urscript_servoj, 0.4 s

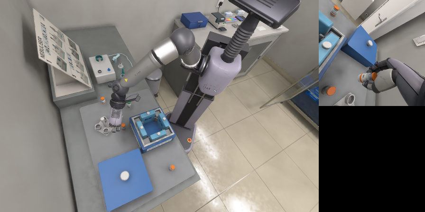R joints 142 10 -39 100 -101 39 63, 497 -395 157, 5 -16 -99, 95 30 -1, 16, tips 13 24 104, 20 54 105, 5 53 105, -9 36 47. Torso joints 824. Base. Camera 738 -199 806, -55 -5 -83, -31 94 15
servoj([2.4770, 0.1817, -0.6866, 1.7398, -1.7654, 0.6819, 1.0921])
rq_move(204)
set_thumb([0.013, 0.024, 0.104])
set_index([0.020, 0.054, 0.105])
set_middle([0.005, 0.053, 0.105])
set_ring([-0.009, 0.036, 0.047])
set_torso([0.824])
set_base([0.000, 0.000, 0.0000])

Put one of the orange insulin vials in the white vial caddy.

servoj([2.2940, 0.3618, -0.6789, 1.5664, -1.6221, 0.5602, 1.0846])
rq_move(250)
set_thumb([0.013, 0.037, 0.100])
set_index([0.019, 0.047, 0.103])
set_middle([0.005, 0.046, 0.102])
set_base([0.000, 0.000, 0.0002])
